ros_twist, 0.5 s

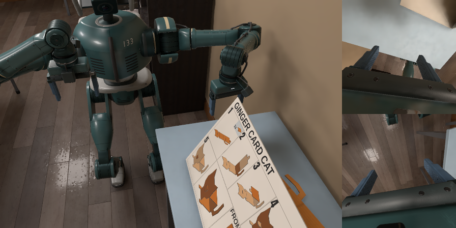R 332 -118 231, 0 0 -100, 0 100 0, 110. L 384 366 130, 0 0 -100, 12 -99 0, 89. Base. Camera 1077 67 799, -72 11 -68, 17 99 -2

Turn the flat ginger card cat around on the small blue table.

right_twist: {linear: {x: 0.000, y: 0.000, z: 0.000}, angular: {x: 0.00, y: 0.00, z: 0.00}}
right_gripper: {position: 0.110}
left_twist: {linear: {x: 0.097, y: 0.163, z: -0.092}, angular: {x: 0.00, y: 0.02, z: 0.11}}
left_gripper: {position: 0.089}
cmd_vel: {linear: {x: 0.000, y: 0.000}, angular: {z: 0.000}}
